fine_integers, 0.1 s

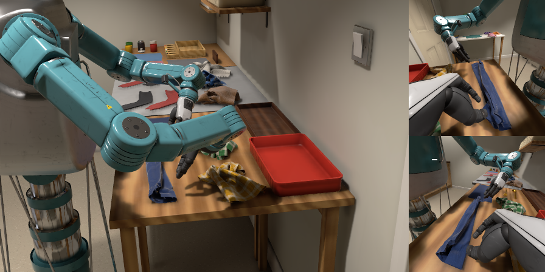R 369 -153 71, -57 0 -82, 12 99 -8, 10, tips 15 28 124, 15 64 125, 7 44 74. L 367 104 71, -57 -1 -82, -14 99 8, 9, tips 15 -29 124, 16 -64 125, 6 -43 74. Base. Camera 240 -1253 603, 17 92 -37, 98 -19 -3
36909,-15341,7052,-1887,-25344,564,1035,1526,2845,12366,1539,6409,12513,667,4350,7416,36692,10364,7112,2080,-25261,-496,950,1548,-2941,12402,1566,-6436,12524,631,-4347,7355,0,0,0

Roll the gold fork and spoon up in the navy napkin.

36270,-15028,7212,-3758,-25604,936,393,1526,2745,12366,1539,6309,12513,567,4350,7416,36267,9457,7263,3849,-25619,-884,1105,1547,-2821,12396,1567,-6538,12510,630,-4350,7476,5,7,1
